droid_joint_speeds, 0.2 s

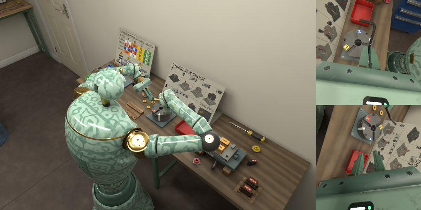R joints 113 54 -78 140 -118 90 -70, 402 -120 237, 39 37 -84, 62 57 54, 26. L joints 76 44 -57 121 120 -84 6, 434 58 179, 2 -69 -72, -100 -3 -1, 5. Torso joints 271. Base. Camera -298 -771 1212, 49 51 -71, 70 -72 -3

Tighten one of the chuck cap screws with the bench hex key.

[-0.48, -0.22, 0.21, -0.55, 0.84, -0.93, -1.71, 0.76, -0.08, 0.00, 0.03, 0.08, -0.04, 0.10, -0.05, 1.00, 0.000, 0.000, 0.000, 0.00]
